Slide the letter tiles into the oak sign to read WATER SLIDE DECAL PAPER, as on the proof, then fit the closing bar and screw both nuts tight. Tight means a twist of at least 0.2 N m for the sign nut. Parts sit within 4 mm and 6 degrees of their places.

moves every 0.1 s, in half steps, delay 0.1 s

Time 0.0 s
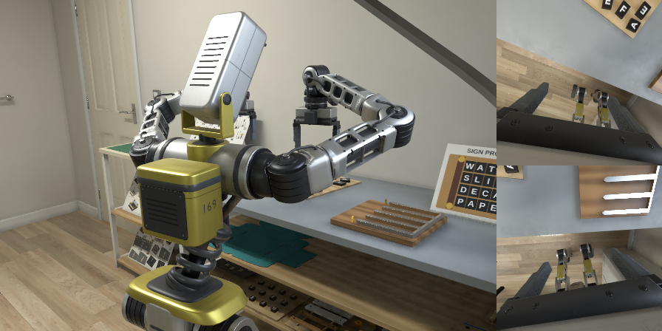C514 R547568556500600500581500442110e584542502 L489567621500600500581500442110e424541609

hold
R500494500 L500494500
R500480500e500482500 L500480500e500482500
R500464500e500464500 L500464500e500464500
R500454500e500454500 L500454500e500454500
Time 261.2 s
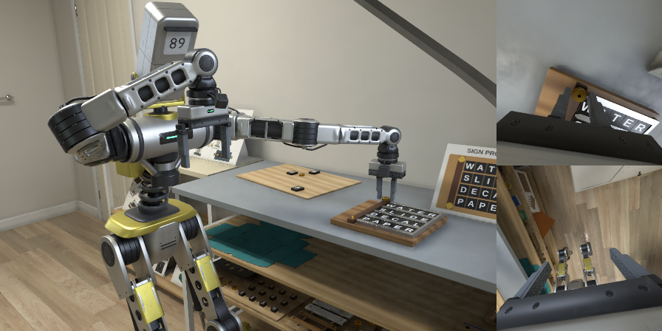C514 R472556487500600500429500430110e412530459 L612620593500600500593500462032e542558578

L500500500500382500500
L500500500500382500500
L500500500501384498500
L500500500501384498500e499496496
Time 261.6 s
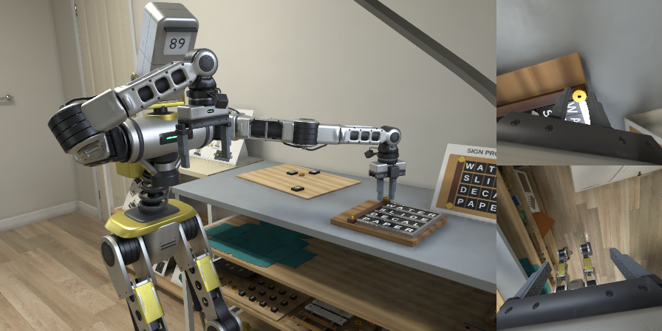C514 R472556487500600500429500430110e412530459 L612620593500600500588500547032e542558578

L501500498500382500500
L502500501500386500500
L499500502500406500500
L500500500500432500500
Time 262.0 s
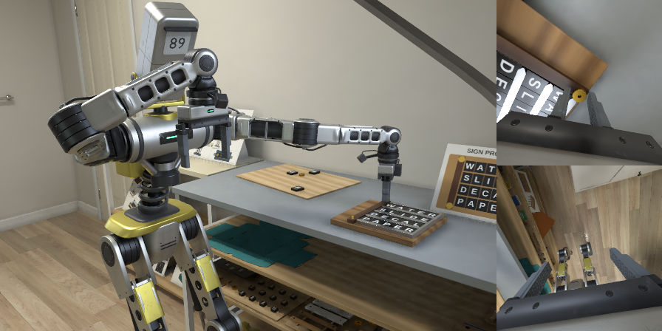C514 R472556487500600500429500430110e412530459 L612620593500600500533500595032e542558578

L501500498500464500500
hold
hold
hold
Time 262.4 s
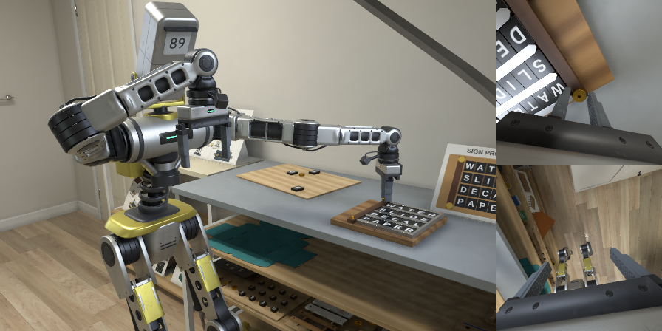C514 R472556487500600500429500430110e412530459 L612620593500600500501500600032e542558578

L500500500500524500481
L500500500500552500500e502494501
L500500500500582500500
L500500500500604500500
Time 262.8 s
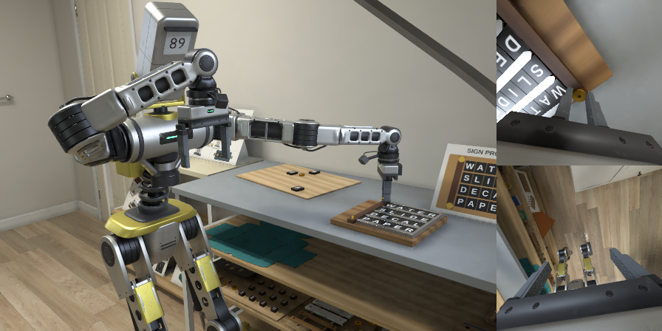C514 R472556487500600500429500430110e412530459 L612620593500600500527500596025e542557578

L500500500500616500500
L500500500500618500500e502496501
L500500500500618500500
L500500500500618500500
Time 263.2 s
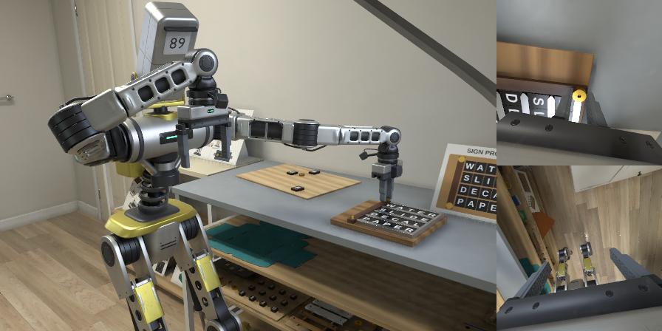C514 R472556487500600500429500429110e412530459 L612620593500600500585500553025e542557578

L500500500500618500500
L500500500500618500500e504494501
L500500500500618500500
L500500500500616500500
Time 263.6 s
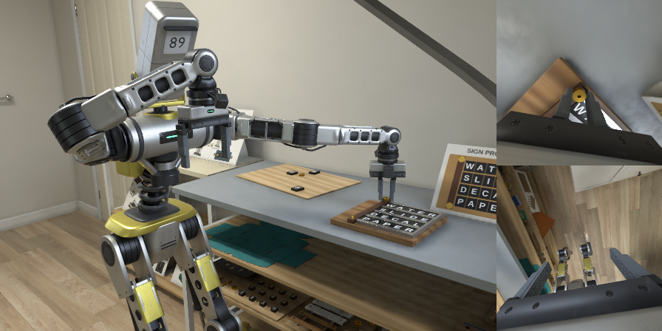C514 R472556487500600500429500430110e412530459 L612620593500600500595500469025e542557578

L500500500500616500500
L500500500500618500500e503494503
L500500500502618501500
L500500500502618501500
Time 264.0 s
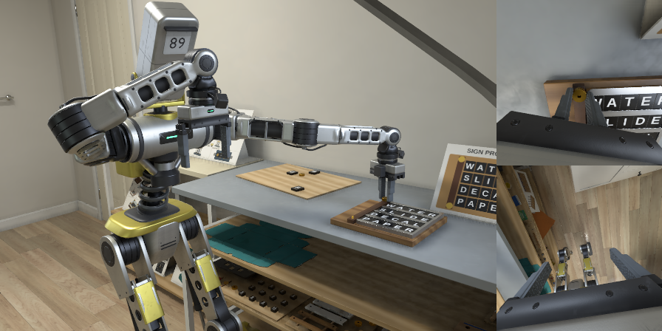C514 R472556487500600500429500429110e412530459 L612620593500600500538500407025e542557578

L500500500500618500500
L500500500500618500500
L500500500502618501500e502496501
L500500500500618500500
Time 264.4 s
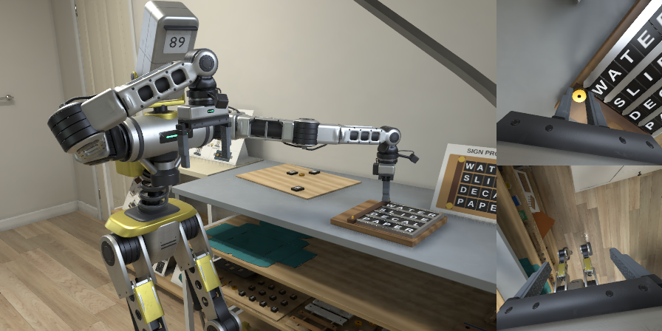C514 R472556487500600500429500430110e412530459 L612620593500600500444500417025e542557578

L500500500500618500500
L500500500500618500500
L500500500500618500500e498498499
L500500500500616500500
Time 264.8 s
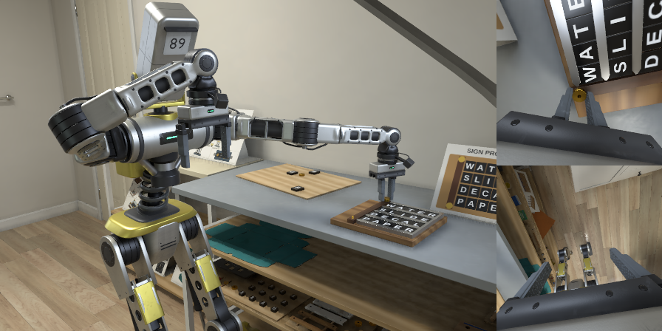C514 R472556487500600500429500430110e412530459 L612620593500600500402500480025e542557578

L500500500500616500500e498496499
L500500500500614500500
L500500500500594500500
L500500500500568500500
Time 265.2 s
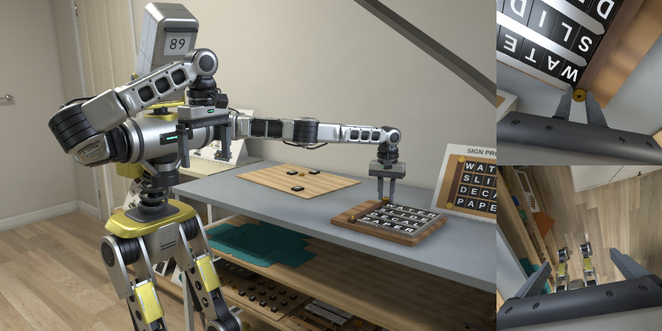C514 R472556487500600500429500430110e412530459 L612620593500600500420500561025e542556578

L500500500500536500500
L500500500500512500500e498494499
hold
L500500500500500500500
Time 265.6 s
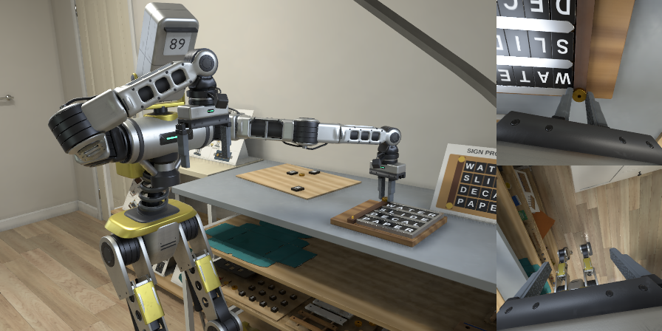C514 R472556487500600500429500430110e412530459 L612620593500600500444500583025e542556578

L500500500500496500515
L500500500500476500507
L500500500500450500500
L500500500500420500500
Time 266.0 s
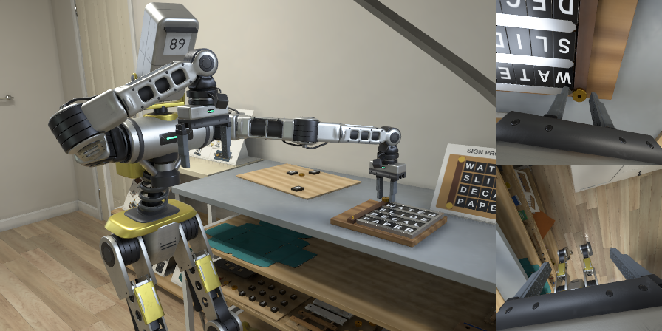C514 R472556487500600500429500430110e412530459 L612620593500600500434500575032e542556578

L500500500500396500500e498498499
L500500500500386500500
L500500500500384500500
L500502500500384500500
